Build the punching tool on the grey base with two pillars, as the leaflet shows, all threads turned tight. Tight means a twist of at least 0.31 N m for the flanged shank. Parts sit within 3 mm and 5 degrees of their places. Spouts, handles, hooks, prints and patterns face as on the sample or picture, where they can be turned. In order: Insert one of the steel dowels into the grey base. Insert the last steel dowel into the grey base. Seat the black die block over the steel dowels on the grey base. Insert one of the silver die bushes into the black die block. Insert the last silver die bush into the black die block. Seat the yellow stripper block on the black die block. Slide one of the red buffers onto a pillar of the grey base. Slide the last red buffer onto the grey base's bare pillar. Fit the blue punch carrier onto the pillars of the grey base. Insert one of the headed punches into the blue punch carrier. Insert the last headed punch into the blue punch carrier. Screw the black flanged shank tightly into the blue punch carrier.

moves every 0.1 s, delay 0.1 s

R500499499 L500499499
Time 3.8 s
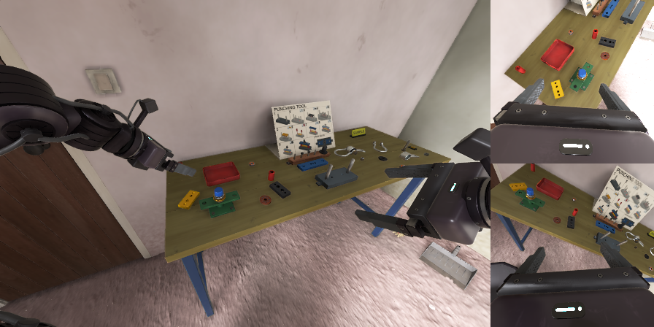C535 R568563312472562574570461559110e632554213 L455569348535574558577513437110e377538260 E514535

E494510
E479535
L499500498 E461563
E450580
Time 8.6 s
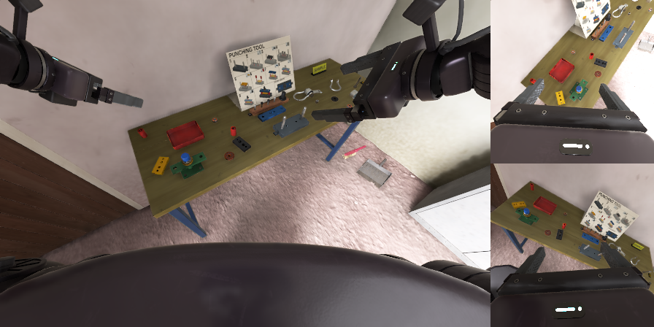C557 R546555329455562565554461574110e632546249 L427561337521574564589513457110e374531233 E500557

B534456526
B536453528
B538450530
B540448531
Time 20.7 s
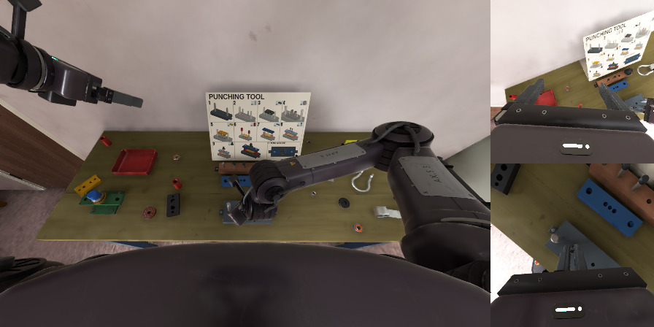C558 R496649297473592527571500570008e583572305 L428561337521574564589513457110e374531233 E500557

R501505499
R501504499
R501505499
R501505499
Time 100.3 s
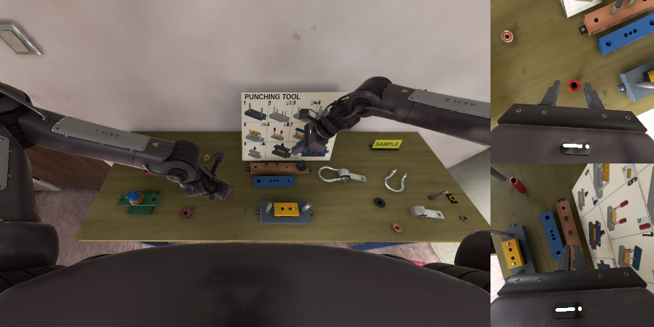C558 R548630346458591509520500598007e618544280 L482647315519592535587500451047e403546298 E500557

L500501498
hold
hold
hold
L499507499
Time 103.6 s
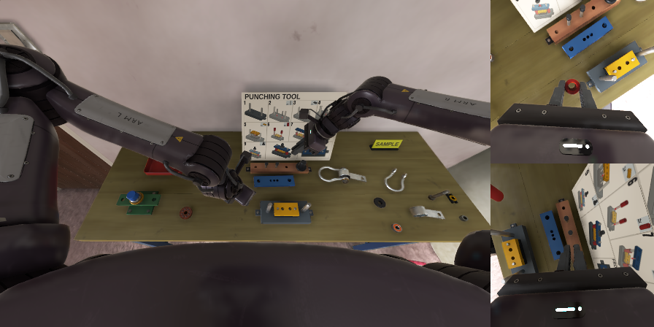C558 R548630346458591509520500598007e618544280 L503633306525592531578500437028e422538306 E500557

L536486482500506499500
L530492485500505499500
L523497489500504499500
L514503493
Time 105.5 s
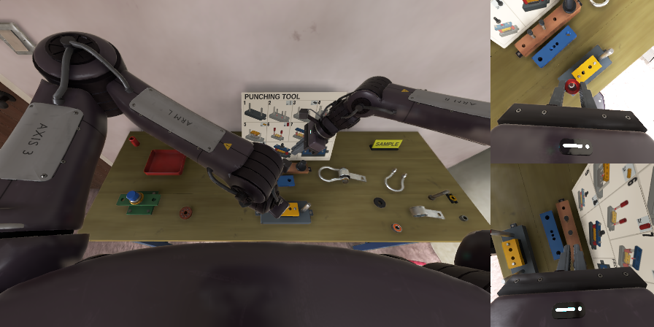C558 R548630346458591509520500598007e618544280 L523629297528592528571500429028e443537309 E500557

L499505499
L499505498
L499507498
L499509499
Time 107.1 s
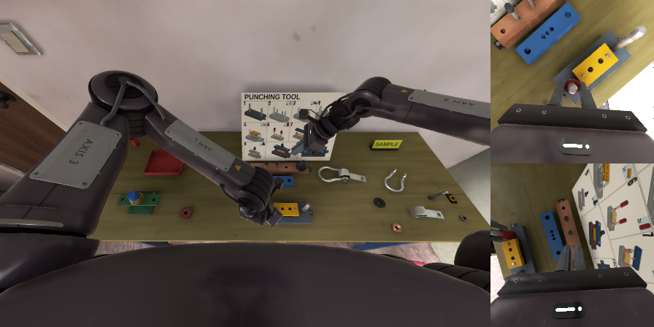C558 R548630346458591509520500598007e618544280 L523651297528592528571500429028e447551311 E500557

hold
L498501499
L499500499500500501510
L499499499500500501508
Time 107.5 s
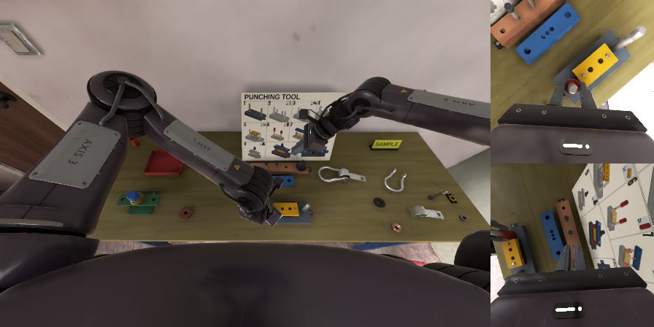C558 R548630346458591509520500598007e618544281 L523651297529592528571500429028e447551311 E500557

hold
hold
hold
hold
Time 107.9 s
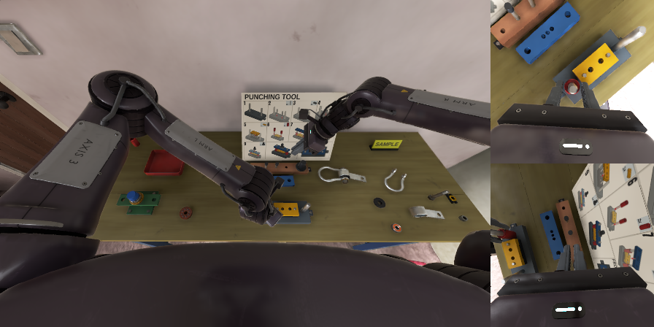C558 R548630346458591509520500598007e618544280 L523651297528592528571500429036e447551311 E500557

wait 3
R504493499500502500500 L499487499
R512488499500504500500 L499473499
R526488499500506500500 L498466499
R537493499500508500500 L494467501500498500511e490478498
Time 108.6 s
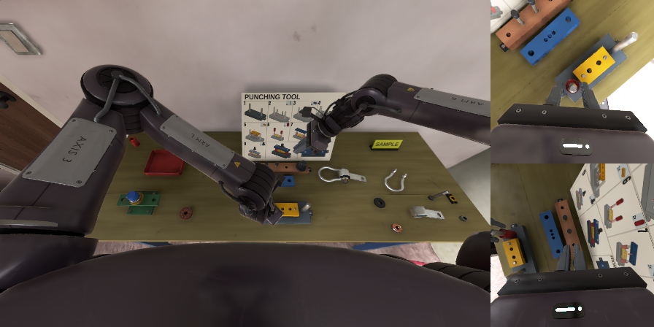C558 R550628346459590510523500597007e619544278 L523645297528592528571500429036e447547311 E500557

R538500500500509500500 L482473509500495500500e478480497
R532507500500508500500 L468481517500492500500e465484495
R520509500500505499500 L456488523500490500500
R508508500500503499500 L451493526500489499500
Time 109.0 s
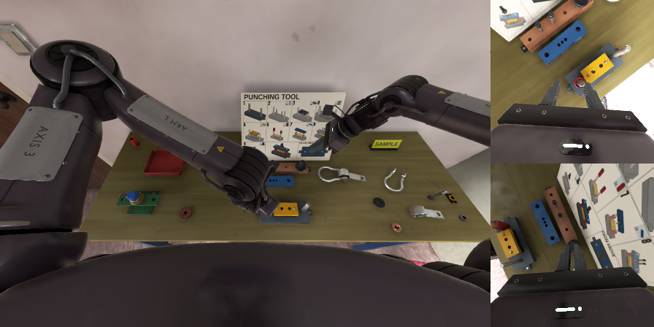C558 R566627346460590515535500594007e624545270 L515633301526592530575501434047e436538310 E500557

R502504499 L449496526500488500500
L450498526500488500500
L451499526501489500500
L451500526501489500500e455500474
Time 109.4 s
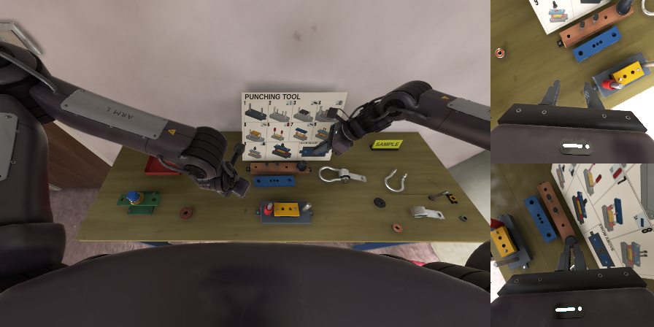C558 R569630346461591516537500593007e625546268 L494631313521592534586500449047e414537302 E500557

L450501526500489500500
L450502527500488500500
L449503526500488501500
L449502526500489501500
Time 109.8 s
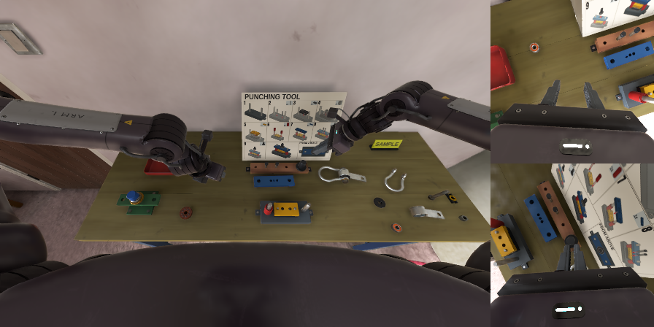C558 R569630346461591516537500593007e625546268 L473632325515592537593500464047e395538290 E500557

L450503526501489500500e477505474
L451503526501488500500e482505478
L450503526500488500500e486505481
L450504526500489500500e489505484
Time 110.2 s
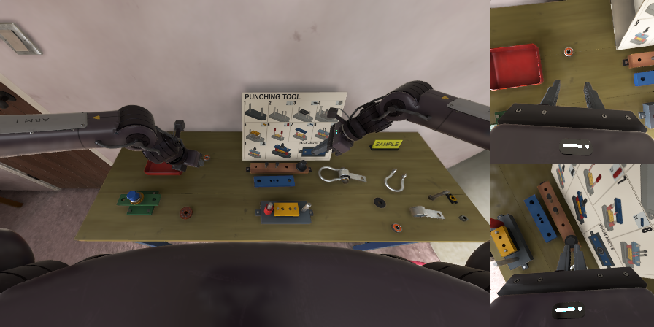C558 R569630346461591516537500593007e626546268 L451633337508591540598500481047e384541278 E500557

L451505526501489500500e492505488
L451505526501489500500
L450505525500488501500
L451505525500488501500e498510498
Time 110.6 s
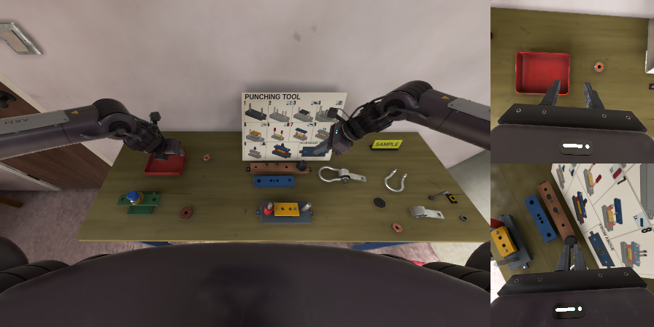C558 R569630346461591516537500593007e626546268 L429636349501591541600500498047e380543271 E500557

L451505526501489500500e500509502
L450506525500489500500
L451505526501488500500
L452506525501488500500
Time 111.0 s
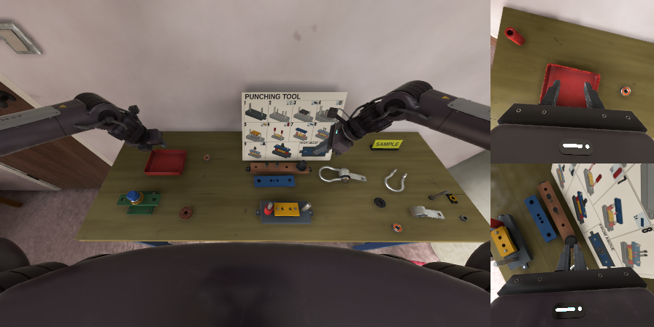C558 R569629346461591516537500593007e626546268 L407638361494591540599500515047e379546271 E500557

L452506525500489501500
L452506525500489501500
L452508525501488500500
L452509524501489500500
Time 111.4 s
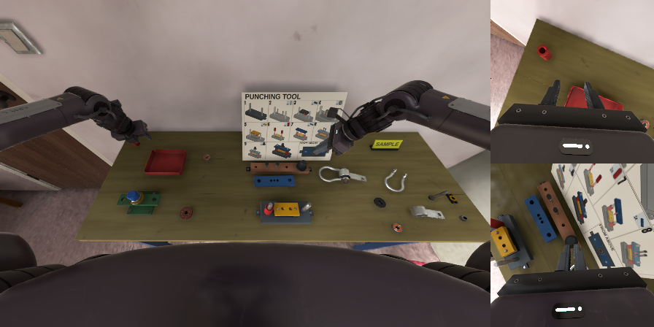C558 R569629346461591516537500593007e626546268 L386641372487591538595500532047e383548277 E500557

L456509522501490501500
L463508518500491501500
L475507512500494500500
L486505507501496500500
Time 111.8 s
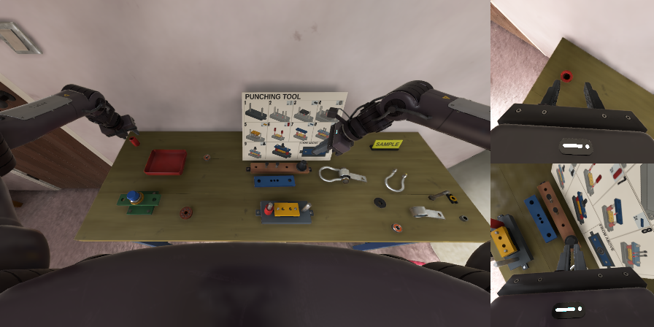C558 R569629346461591516537500593007e626546268 L367646382481591536588500547047e392554288 E500557

L494502502
hold
hold
hold
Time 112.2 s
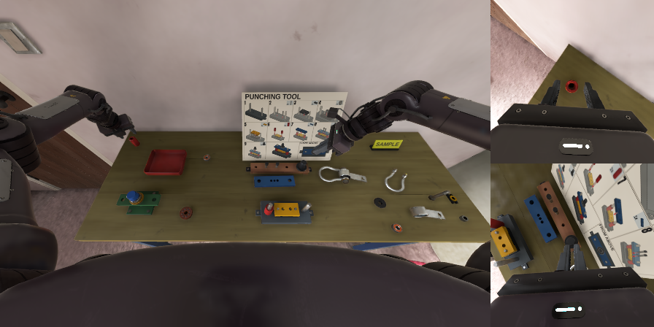C558 R569629346461591516537500593007e626546268 L363648384480591536587500550047e395557291 E500557

hold
hold
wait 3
L501505498
L501512498
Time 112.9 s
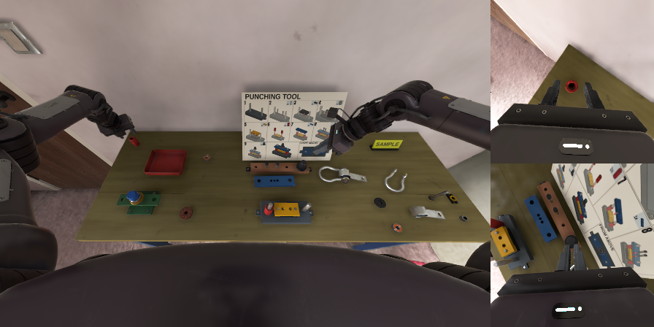C558 R569629346461591516537500593007e626546268 L363648384480591536587500550047e395557291 E500557

L502516498
L502515498
L500511498
L500506498
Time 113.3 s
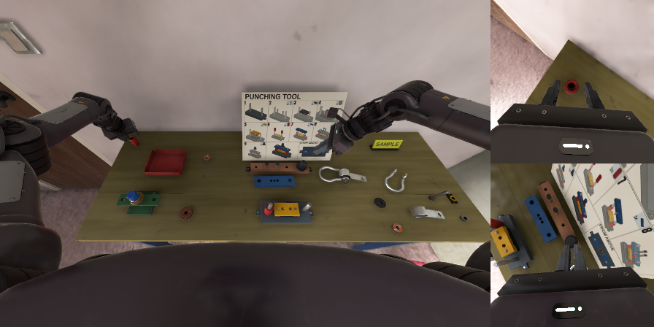C558 R569629346461591516537500593007e626546268 L363654384480591536587500550047e397561292 E500557

hold
hold
L501499498500500500460
L501499498500500500460
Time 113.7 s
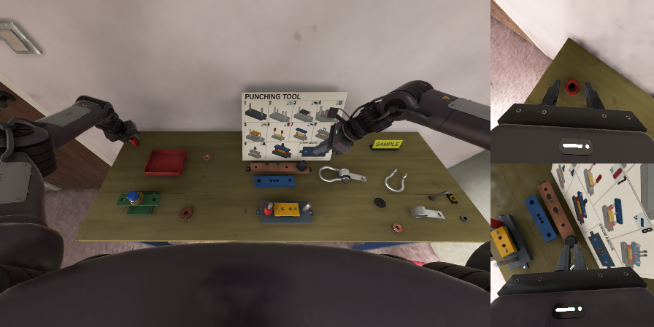C558 R569629346461591516537500593007e626546268 L363656384480591536587500550047e397562293 E500557

L501499498500500500460
L500498498500500500460
L500498498500500500469
hold
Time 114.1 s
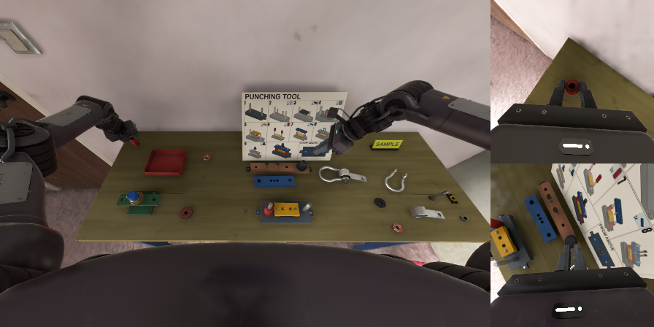C558 R569629346461591516537500593007e626546268 L363656384480591536587500550028e398562293 E500557

L501499498
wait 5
L504487497500502500500
L509476495500505500500
L522470489500508500500e481473485
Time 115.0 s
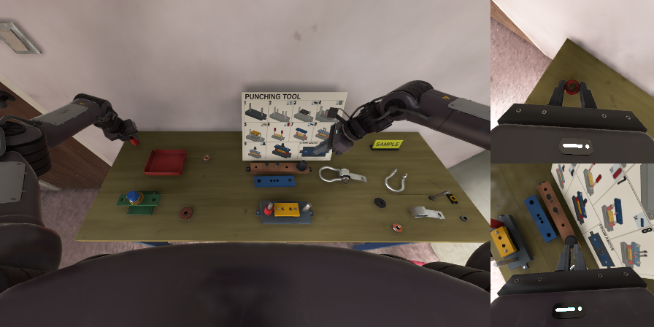C558 R569629346461591516537500593007e626546268 L364653384481591536588500548028e396560291 E500557

L536470482500511500500e477471478
L544474479500513500500
L548479478500514500500
L549483478499514500500
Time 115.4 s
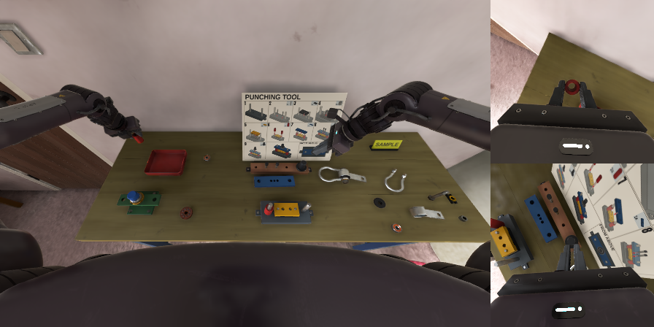C558 R569630346461591516537500593007e626546268 L380642377487591539595500532028e386549282 E500557

L550485478499513500500
L551487478500513500500
L551489477500513499500
L551490477500514499500e498493495
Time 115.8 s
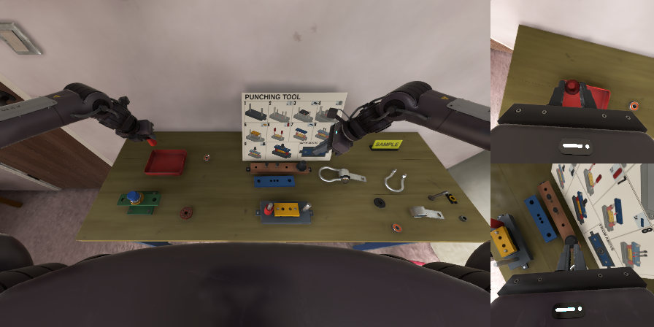C558 R569630346461591516537500593007e626546268 L402636368494591541599501512028e381546274 E500557

L550491477500514500500
L550491477500513500500
L551492477499513500500
L551493476499514500500
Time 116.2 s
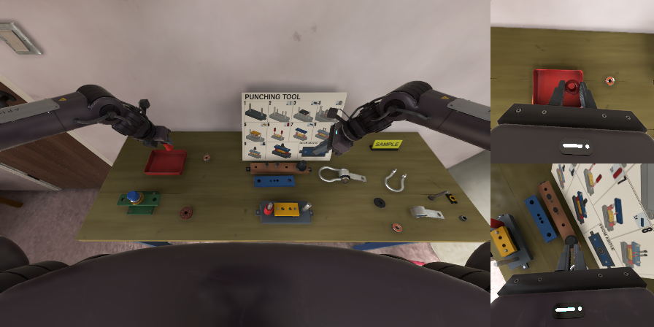C558 R569630346461591516537500593007e626546268 L424632358503591541600500492028e380544272 E500557

L551493476500514499500
L551494476500513499500e509493513
L551495476500513500500
L551494476500513500500
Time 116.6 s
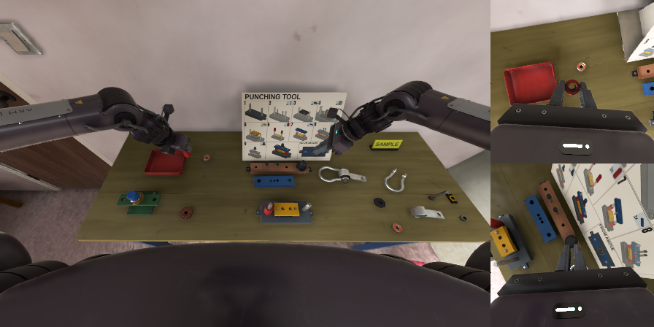C558 R569630346461591516537500593007e626546268 L446629348512591540596500472028e382542275 E500557

L550495476500513500500
L550495477500514500500
L551496476500514499500e523492524
L551496476500513499500
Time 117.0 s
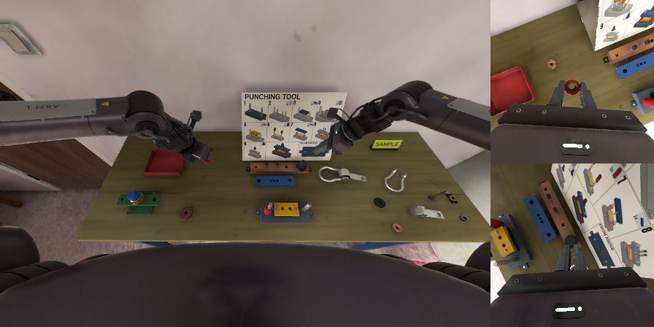C558 R569630346461591516537500593007e625546268 L469627338519591537588501452028e389540284 E500557

L550496476500513500500
L550497476500513500500
L550497475500513499500
L550497475500514499500e538496522
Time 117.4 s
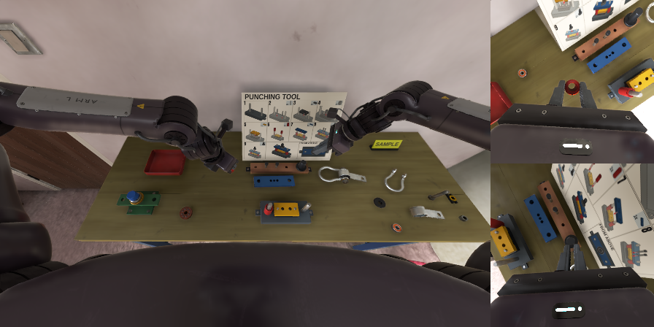C558 R569630346461591516537500593007e625546268 L491626328526591532577501436028e402537295 E500557

L550497475500514500500
L550497476500513500500
L549498476500513499500
L549499475500513499500
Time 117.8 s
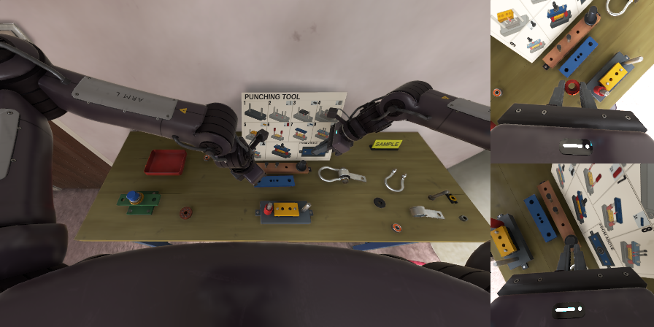C558 R569630346461591516537500593007e625546268 L513625317532591526562501422028e420535305 E500557

L549499475500513500500
L549499475500514500500e548499506
L549500476500514499500
L547501477500512499500
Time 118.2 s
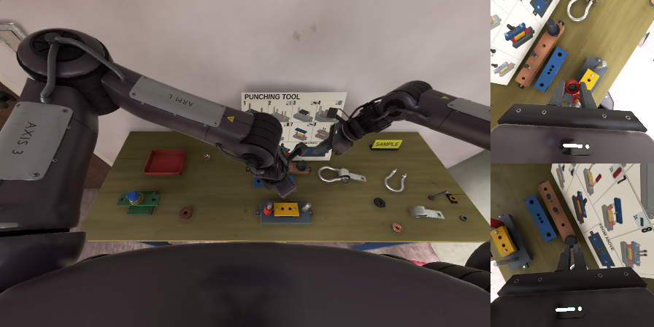C558 R569630346461591516537500593007e625546268 L535625307536591519545501410028e440536309 E500557

L542501478500511500500
L535502481500510500500
L527503485500508499500
L517504490500505499500
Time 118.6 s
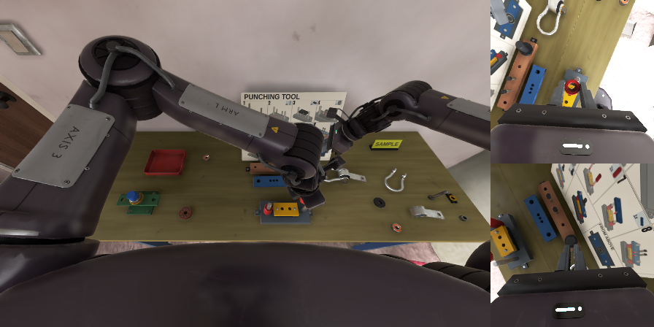C558 R569630346461591516537500593007e625546268 L553627298539591512530500404028e457538309 E500557

L508505495500503499500
L502503497
hold
hold
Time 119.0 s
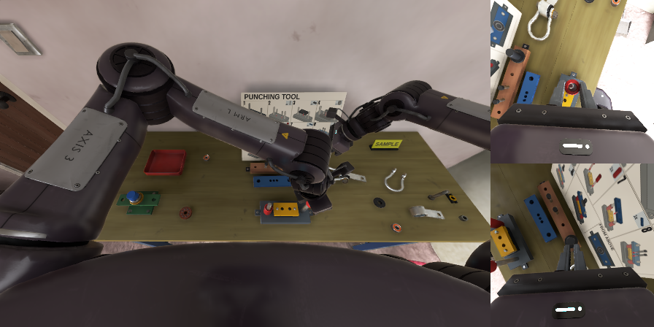C558 R569630346461591516537500593007e625546268 L557628296540591510526500403028e462540308 E500557

hold
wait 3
L497500500
hold
L498499500
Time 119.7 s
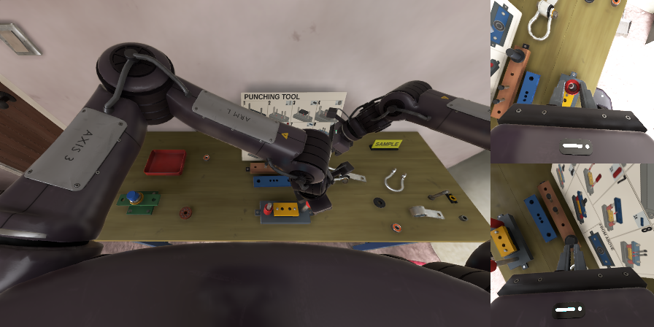C558 R569630346461591516537500593007e625546268 L557629297540591511526500403028e462540308 E500557

hold
hold
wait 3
L499502498
L500505498
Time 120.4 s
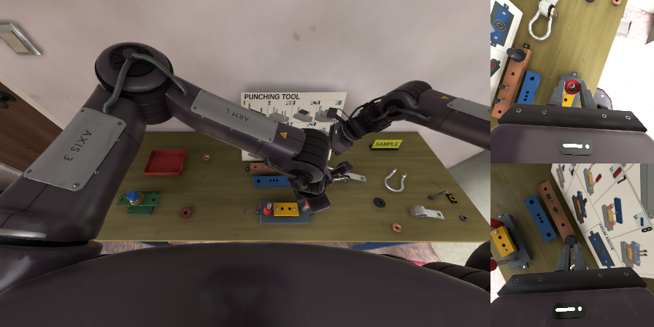C558 R569630346461591516537500593007e625546268 L557629297540591511526500403028e461540308 E500557

L500506499
L499506499
L499507499
L499509499
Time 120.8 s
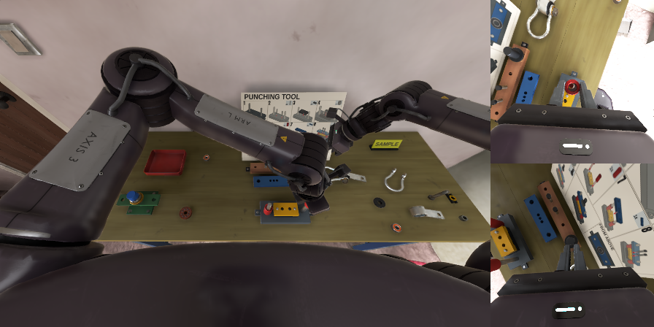C558 R569630346461591516537500593007e625546268 L557632297540591511526500403028e462541308 E500557

L499511498
L499512498
L499515499
L499518499
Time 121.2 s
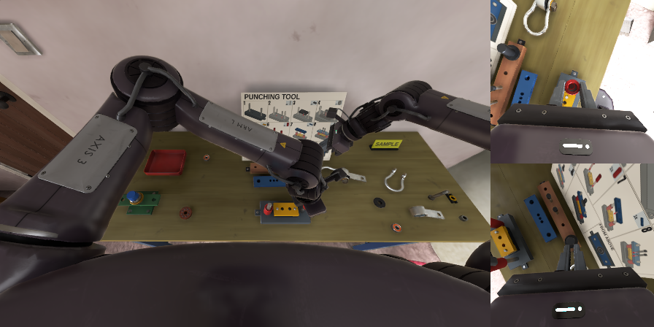C558 R569630346461591516537500593007e625546268 L557637297540591511526500403028e463544308 E500557

L499520499
L499520499
L499519499
L499518499
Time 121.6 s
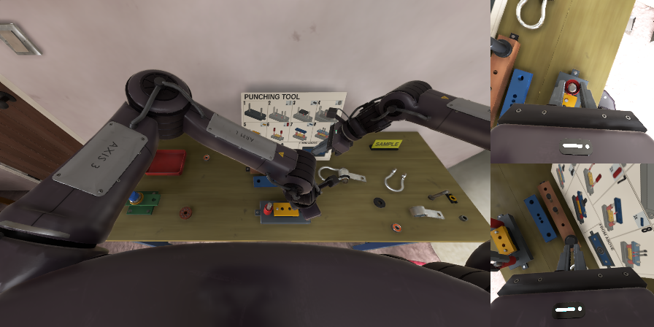C558 R569630346461591516537500593007e625546268 L557646297540591511526500403028e464549308 E500557

L498513499
L498508499
L498503499
hold
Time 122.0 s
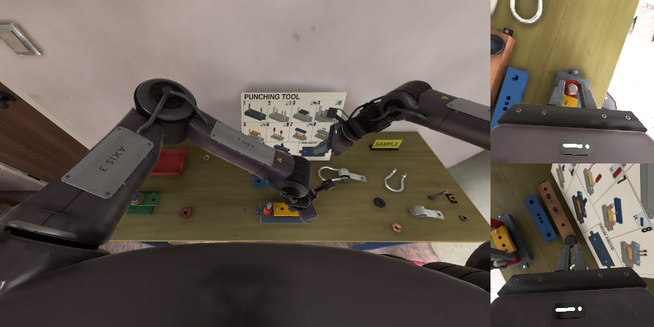C558 R569630346461591516537500593007e625546269 L557651297540591511526500403028e465553308 E500557

L498502499500500501500
hold
hold
L499501499
L499500499500500501510
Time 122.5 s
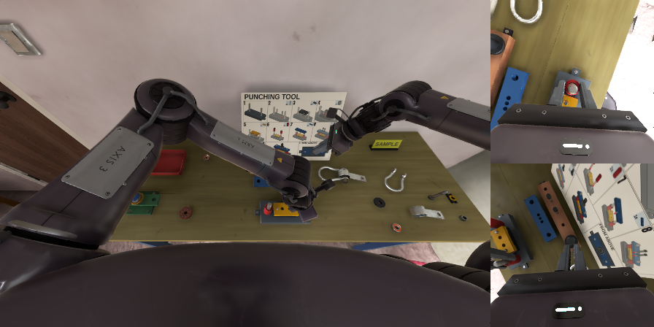C558 R569630346461591516537500593007e625546269 L557651297540591511526500403028e465553308 E500557

L499500499500500501508
hold
hold
hold
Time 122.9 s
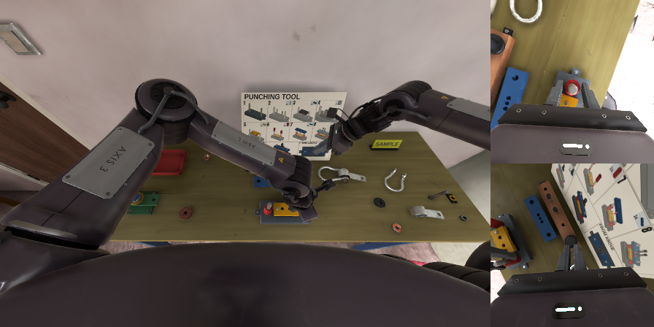C558 R569630346461591516537500593007e625546269 L557651297539591511526500403037e466552308 E500557

hold
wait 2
R504494499500502500500 L499487499
R511489499500504500500 L499476499
R524489499500506500500 L499470499
